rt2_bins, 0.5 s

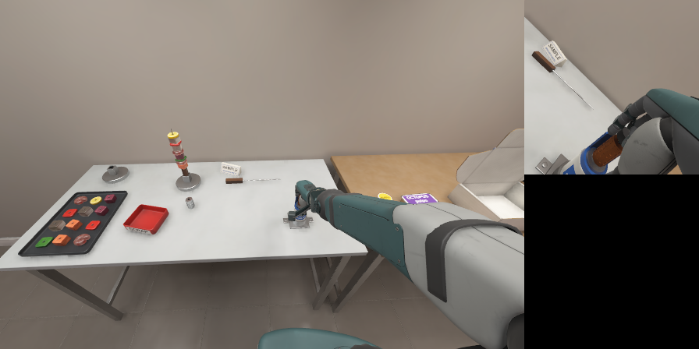R 485 108 964, 25 5 -97, 95 21 25, 40, tips 15 8 124, 16 82 126, 6 44 74. Base. Camera 23 182 1475, 76 9 -65, 12 -99 0

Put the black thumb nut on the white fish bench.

0 163 114 135 117 172 116 145 128 128 128 127 131 128 128 128 128 128 128 128
